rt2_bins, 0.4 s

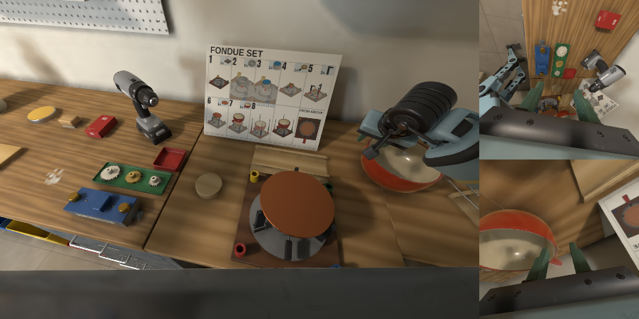R 533 -380 114, 46 -24 -85, 54 84 6, 40. L 409 504 333, 20 -42 -88, 92 -23 32, 58. Base. Camera 154 -1 495, 63 0 -77, -1 -100 0

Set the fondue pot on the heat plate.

0 129 121 128 119 130 124 163 128 128 128 128 128 128 120 128 128 128
